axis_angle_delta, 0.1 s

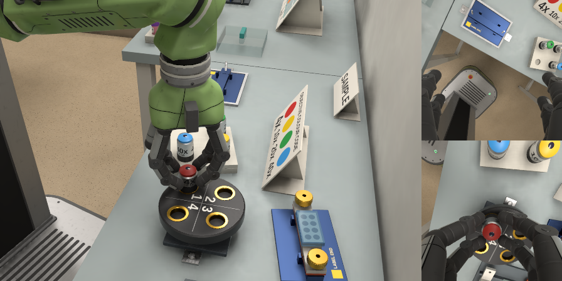R 574 -70 79, 0 0 -100, 76 65 0, 16, tips 18 -16 146, 18 16 147, -18 16 147, -18 -16 146. L 326 199 222, 22 0 -98, 69 -71 15, 126, tips 18 74 147, 18 -74 147, -18 -74 147, -18 74 147. Camera 827 -467 481, -39 70 -60, 87 49 2

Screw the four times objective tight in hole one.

right position: 0.0 0.0 0.0; rotation: 0.00 0.00 1.00 29.7; gripper: 1.5; thumb: 0.0 0.0 0.0; index: 0.0 -0.1 0.0; middle: 0.0 0.0 0.0; ring: 0.0 0.0 0.0
left position: 0.0 0.0 0.0; rotation: 0.28 -0.96 0.06 0.1
